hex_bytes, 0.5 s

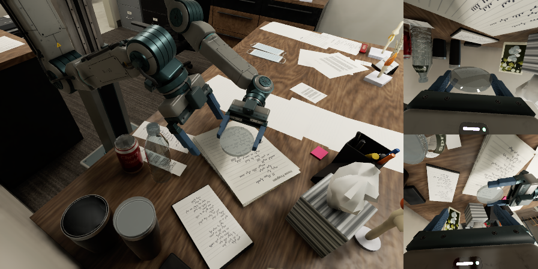R 21 352 354, 52 84 -14, 50 -16 85, 107. L 108 430 403, -42 20 -89, 90 0 -43, 91. Camera 566, 2 72 70, 100 -2 0

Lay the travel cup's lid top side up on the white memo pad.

720A39A4C77597278406A8028037FC8008008005D1
